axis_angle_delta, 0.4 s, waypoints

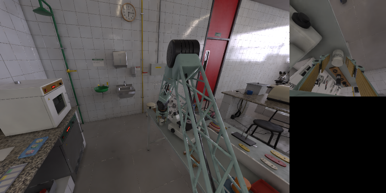R 880 -300 55, 39 -23 -89, 52 85 0, 72. Base. Camera 68 180 713, 88 -30 -37, -32 -95 0

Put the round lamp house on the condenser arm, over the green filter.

position: 0.0 0.0 0.0; gripper: 3.8
base: 0.0 0.0 0.0
